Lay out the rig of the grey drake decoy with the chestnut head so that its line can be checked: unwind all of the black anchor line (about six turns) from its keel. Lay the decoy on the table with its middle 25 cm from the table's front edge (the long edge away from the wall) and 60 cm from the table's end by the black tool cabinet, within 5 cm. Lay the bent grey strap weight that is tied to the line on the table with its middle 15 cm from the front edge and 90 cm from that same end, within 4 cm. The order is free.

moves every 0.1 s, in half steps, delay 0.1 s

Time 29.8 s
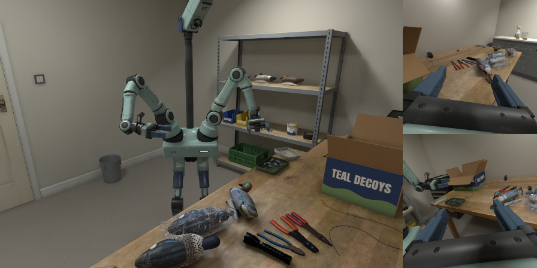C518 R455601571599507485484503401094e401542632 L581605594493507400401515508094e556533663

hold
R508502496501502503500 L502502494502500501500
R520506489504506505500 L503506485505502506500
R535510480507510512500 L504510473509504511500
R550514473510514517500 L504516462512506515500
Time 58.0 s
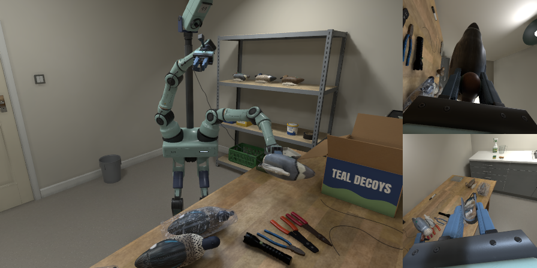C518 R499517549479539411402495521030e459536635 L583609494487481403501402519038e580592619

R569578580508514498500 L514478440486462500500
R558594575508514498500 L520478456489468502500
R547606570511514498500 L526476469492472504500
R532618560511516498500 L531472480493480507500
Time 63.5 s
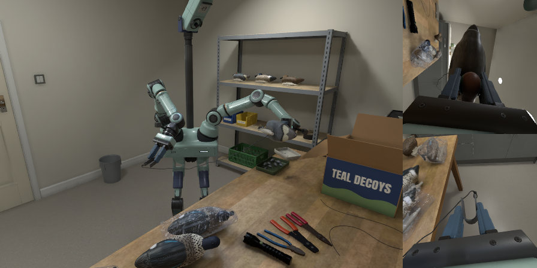C518 R442617514456563436416494553030e435549611 L594587544443483419504402518038e590569650

R441464431494496498500 L431508605495548497500
R452460436492494497500 L427508600494548498500e501492520
R461458440492494497500 L427508598494546498500e499492519
R471454447491494499500 L423506593493548500500
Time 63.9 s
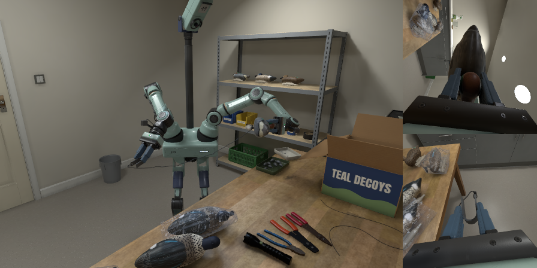C518 R431611502458561433414497551030e430552608 L582589563422484439506402518038e589566654

R480450450490494500500 L419508590493548500500
R491442456490496500500 L420512586496548499500
R498430460490496500500 L419518583499546497500
R506410470489496502500 L423528574501542491500
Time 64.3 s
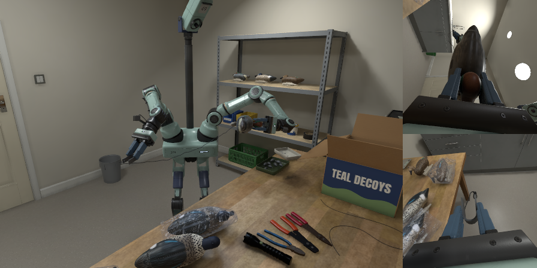C518 R427602492461558428412500548030e429556606 L568591579408485464509402518038e589564656

R512392479486496503500 L429540565506538485500
R516374494486496503500 L443550548509528477500
R518366505488498504500 L457556531512520472500
R519362518489498505500 L472558513514508468500
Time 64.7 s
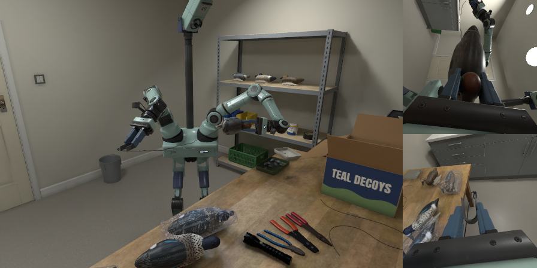C518 R429585488462552424411503546030e431556605 L556598590401494486504401513038e586560655

R518366527489500505500 L481560499516500470500
R517366536489500505500 L490558486515492471500e491488496
R512368542489502505500 L497554476514488473500e495492497
R511372548489502505500 L508546464511480476500
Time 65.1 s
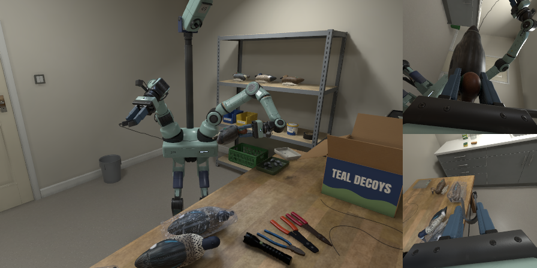C518 R432561492461546420411503545030e434552609 L552608591402515488484401504038e583557654

R508380552489502505500 L516540455508476481500
R505400549492502504500 L520530453505472489500
R501420544493504503500 L519520457501476496500
R498452528 L513510470500484500500
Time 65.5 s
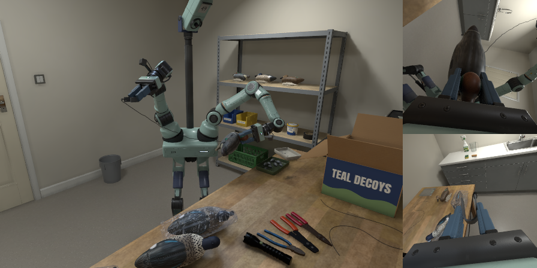C518 R433540501459541418411504546030e435546614 L554616584407529477471404495038e582556653

L506502485499492502500
R499496502
L500498500
L500498500501500503500
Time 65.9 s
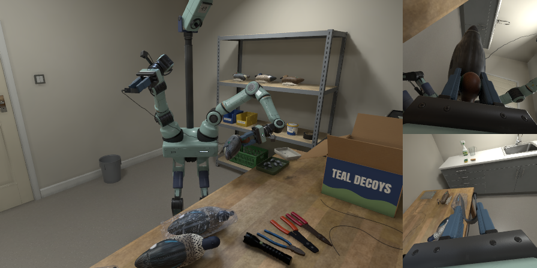C518 R433534504458539418412504547030e436544616 L555617580409530470471405493038e583556653

hold
hold
L500498500501500503500
hold
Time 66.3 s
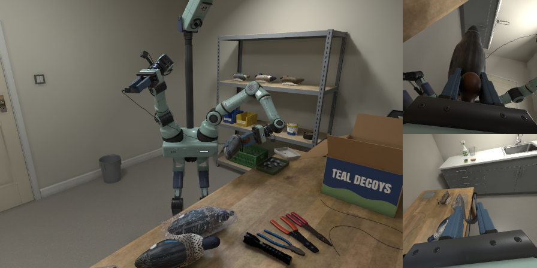C518 R433534504458539418412504547030e436544616 L555617580409529470471404493038e583556653

hold
hold
hold
hold
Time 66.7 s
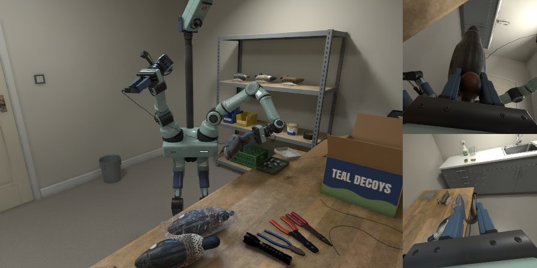C518 R433534504458539418412504547030e436544616 L555617580409529470472404493038e583556653

hold
hold
hold
hold
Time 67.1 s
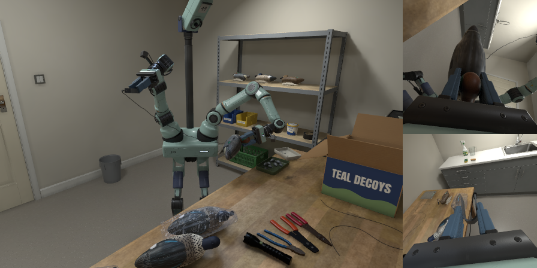C518 R433534504458539418412504547030e436544616 L555617580409529470472404493038e583556653

hold
hold
hold
hold
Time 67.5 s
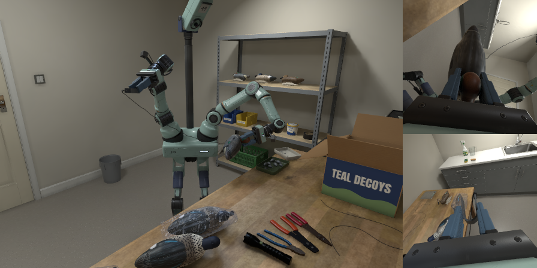C518 R433534504458539418412504547030e436544616 L555617580409529470472404493038e583556653

hold
hold
R497488508499500502500 L509500487497492505500
R494476515497502501500 L517498471494484508500
R491466523496504502500 L527498453489474512500
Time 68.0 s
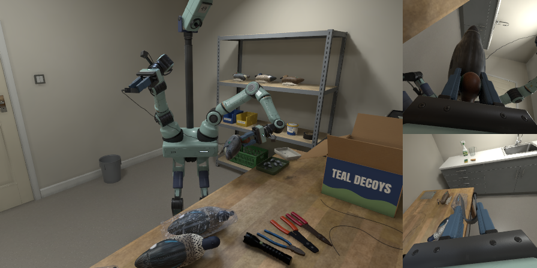C518 R433533505458539418412504547030e436544616 L556617579410528468473404493038e583557653

R491462528 L534494443486468517500
R491460530496506502500 L539494435485464519500
R492456533496506502500 L543494430482462519500e527538506
R496450538496506502500 L543496423482460516500e527540504
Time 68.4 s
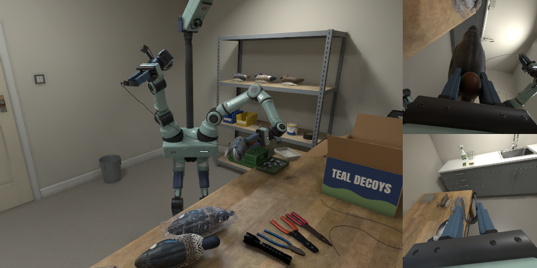C518 R431527510455537418413504550030e435542619 L562617569416517449482402496038e586561653

R501446542495506504500 L541496419482460516500e525542502
R506446545493504503500 L540494413483460515500e522542496
R510448546493504503500 L536490411481460514500e520544492
R513450548493506503500 L536486408481460514500e518544488
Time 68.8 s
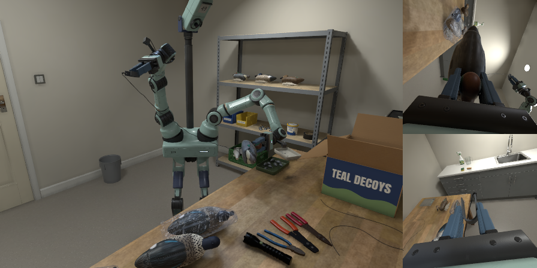C518 R432518517452533419415504552030e436539622 L570616555430504429491400504038e590568653

R519454547493506503500 L536482408482460512500e516546487
R523454547494506501500 L536476408482460512500
R526458547494506501500 L536472408480458511500
R529464546496506502500 L535466410478458511500
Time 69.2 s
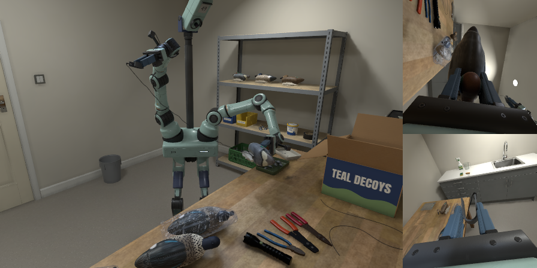C518 R435509525449530419416505555030e437536626 L576613538450492414496401512038e593576651

R530470545496506502500 L536462411478460511500
R533476544497506501500 L537458414477460509500
R533482544497506501500 L537454417476460508500
R534490542498506499500 L537452424475460505500
